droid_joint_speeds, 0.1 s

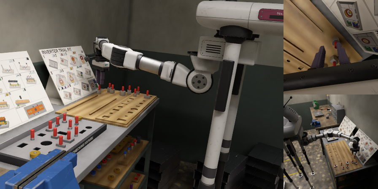R joints -12 98 91 58 82 93 64, 868 -198 948, -1 -1 -100, 93 -36 0, 30. Torso joints 617. Camera -31 1107 1294, 42 -87 -25, -89 -45 9

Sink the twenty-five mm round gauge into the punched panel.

[0.14, 0.00, 0.03, -0.19, 0.02, 0.03, 0.01, 0.73, 0.000]
